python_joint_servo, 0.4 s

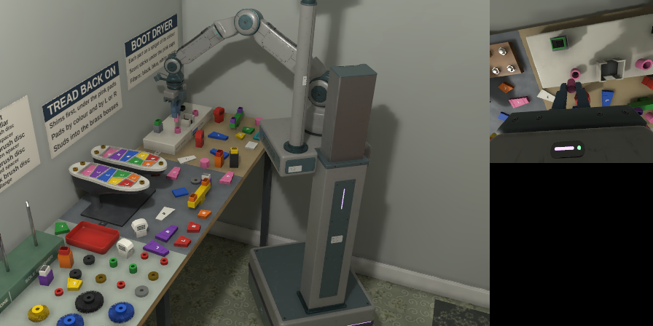R joints -47 53 19 78 -19 52 19, 384 520 144, -1 0 -100, 78 -62 -1, 17. Torso joints 587. Base. Camera -1683 782 1174, 82 -23 -52, -25 -97 3
arm.servo_j([-0.812, 0.928, 0.331, 1.367, -0.326, 0.905, 0.325])
arm.gripper.move(0.017)
torso.move(0.587)
base.move(0.000, 0.000, 0.000)

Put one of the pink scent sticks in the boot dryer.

arm.servo_j([-0.793, 0.963, 0.331, 1.364, -0.345, 0.876, 0.267])
arm.gripper.move(0.012)
base.move(0.000, 0.000, 0.001)
